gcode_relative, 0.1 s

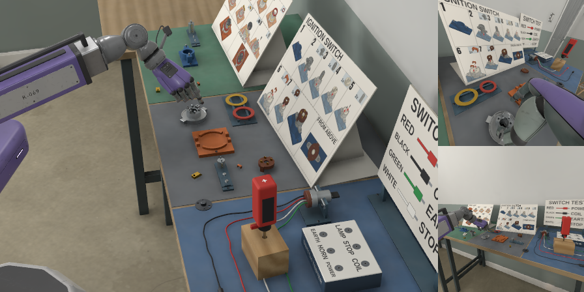R 599 316 78, 27 33 -90, 78 -62 0, 33, tips 15 11 122, 15 84 123, 6 36 87, -8 31 78, -19 32 71. Base. Camera 1029 -1370 1153, -17 79 -58, 98 19 -3

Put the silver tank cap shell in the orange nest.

G91 G1 X0.0 Y-0.1 Z-0.4 A0.0 B0.0 C0.0 S33.5
